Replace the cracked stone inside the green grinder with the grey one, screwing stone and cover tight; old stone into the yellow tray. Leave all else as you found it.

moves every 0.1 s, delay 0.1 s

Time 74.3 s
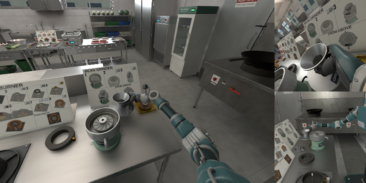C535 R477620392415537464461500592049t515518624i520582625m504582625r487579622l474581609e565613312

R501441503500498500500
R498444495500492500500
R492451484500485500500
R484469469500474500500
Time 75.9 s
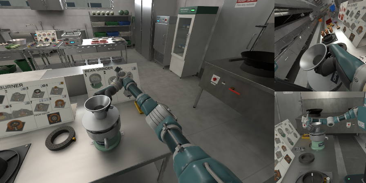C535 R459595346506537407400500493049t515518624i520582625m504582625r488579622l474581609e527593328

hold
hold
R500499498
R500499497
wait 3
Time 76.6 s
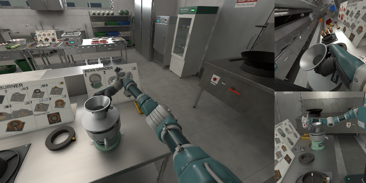C535 R459595345506537407400500493049t515518624i520582625m504582625r488579622l474581609e527594328

R501500499502500501500e502496502
R503502499503500501500m500489497r500496499
R503503498503500500500
R501504498
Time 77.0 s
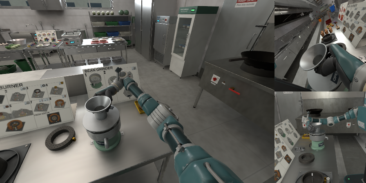C535 R459596346506539408400499493049t515518624i520582625m504582625r487579622l474581609e528593328

R500506498
R500507498
R500506498
R500504498
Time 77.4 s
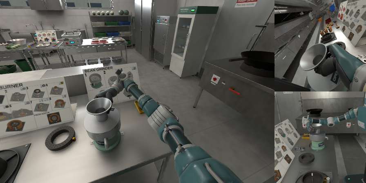C535 R460599346506540409400500493049t515518624i520581625m504582625r487579621l474581609e529594327

R500502498
hold
hold
R500502498500507500500
R501502498500515500500
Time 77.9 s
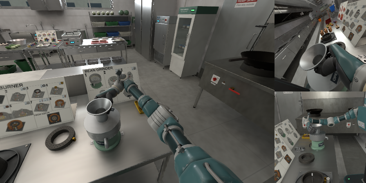C535 R460600346506541409400499493049t516518624i521581625m504581625r487579621l475581609e529595328

R503502498500523499500l499501500
R504502497499530499500
R504502496499536499500
R504502495499540499500e568520472
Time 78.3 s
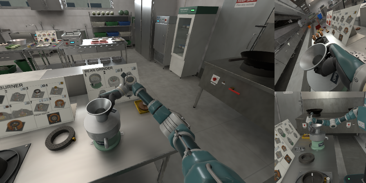C535 R460600346478541411403499524049t516517624i521581625m504581625r487578621l475580608e545604323

R504502495500541499500
R503502494500540500500
R502502494499535500500
R501502494499530500500
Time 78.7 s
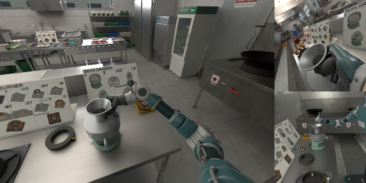C535 R459600346433541438432499573049t516517624i521581625m504581625r487578621l475581608e571609312

R500502494499527500500
R499502493500525500500e509511485
R498501493500523500500
R498501494499521500500
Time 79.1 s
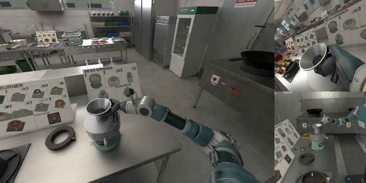C535 R460600345414541470466499594049t516517624i521581625m504581625r487578621l475581608e581609306

R498501495499519500500
R498501495500517500500
R498500496500514500500
R498500497500511500500
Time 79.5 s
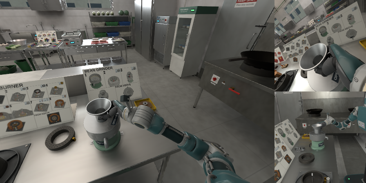C535 R460600345409541491490500600049t515517624i521581625m504581625r487579621l475582608e575620300

R499500497500508500500t505533491m501489498r500497500
R499500498500506500500
R499500498500506500500t506534490
R499500498500506500500
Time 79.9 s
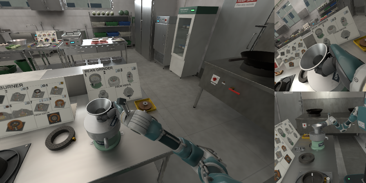C535 R460600345409541503504500600049t514517624i521581625m505582625r487580621l475581608e571625298

R499500498500506500500
R499500498501507500500
R499500498501507500500
R500500498500507500500
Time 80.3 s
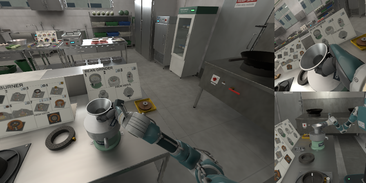C535 R460600345409541509510500599049t514518624i521581625m505582625r487580621l475582608e567628296

R500499499500500500500
hold
hold
hold
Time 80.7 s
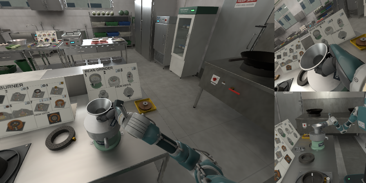C535 R460600345409541510510500599049t515518624i521581625m505582626r487580621l475581608e567628296

hold
R500498498t506529492i499482497m499490497
Rt502513498i499492499m500496499r500499500l499500500
Rt500499500i500501500m501500500r500501500l500501500
R500497498t500499500m500501500
Rt501499500i500502500m500502500r500502500l500502500
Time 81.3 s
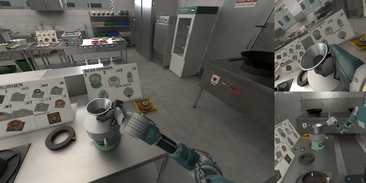C535 R460600344409541510511499599051t514516624i521582625m505583625r487581622l475581608e567628296

R501497498500500500500t501499500i500502500m500502500r500503500l500503500
R508498498500497500500t501496500i501504500m500504500r500505500l500505500
R517498498501494500500t500488500i501510500m500509500r500509500l499508500
R527497498501492499500t500484500i500513500m499513500r500513500l498510498
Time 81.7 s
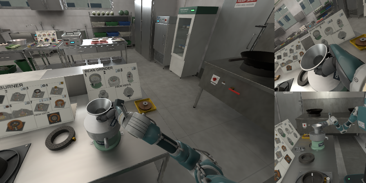C535 R460599344409541510511500599056t515515624i521585625m505585626r487583622l475584608e569627296

R534495500500489498500t500484500i500514500m499514500r500513500l498510497
R539489505500486495500t500491500i500506500m499507500r500507500l498507497
R543481510500484492500i500499500m500501500
R542476513501485491500m500498500l499502499
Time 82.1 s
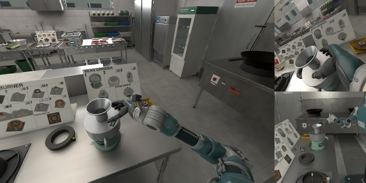C535 R475597345410544495494499600091t515496624i521602625m504601626r487599622l473597606e590611296

R539475515502486492500e537421496
R532478513502488493500e522448493
R523483509501491495500e510474495
R513490504501494496500
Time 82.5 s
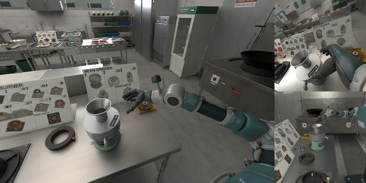C535 R491588350419555479474499597089t515495624i521599626m504599626r487599622l473597606e607580295

R505495501
hold
R499500498
hold
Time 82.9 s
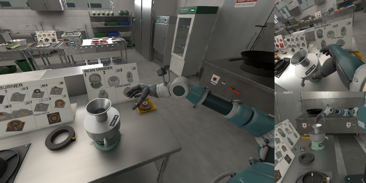C535 R495585351422558475469499595089t515495624i521599626m504599626r487599622l473597606e608577295

hold
hold
hold
hold
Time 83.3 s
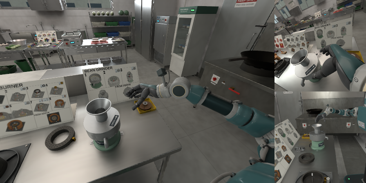C535 R495585351422558475469499595089t515495624i521599626m504599626r487599622l473597606e608577294

hold
hold
hold
hold
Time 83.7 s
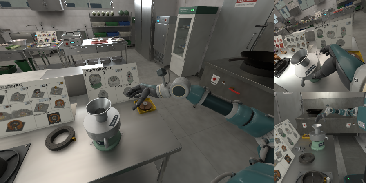C535 R495585351422558475469499595089t515495624i521599626m504599626r487599622l473597606e608577294

done
